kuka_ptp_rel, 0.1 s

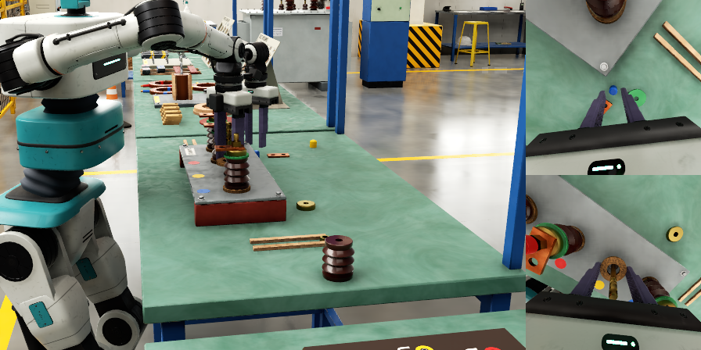R joints 108 5 -108 90 -71 74 34, 418 31 99, -1 0 -100, 71 -71 0, 61. L joints 87 75 -93 105 -92 84 -84, 417 402 50, 0 0 -100, -91 42 0, 37. Torso joints 369. Base. Camera 761 -1531 532, -16 95 -28, 99 17 0

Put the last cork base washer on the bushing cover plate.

R: PTP_REL {A1 -0.59, A2 -0.14, A3 -0.46, A4 -0.01, A5 -0.55, A6 -0.58, A7 0.16}
R: GRIP(52.4)
L: PTP_REL {A1 -0.95, A2 -0.22, A3 -0.40, A4 -0.25, A5 -0.58, A6 -1.21, A7 0.06}
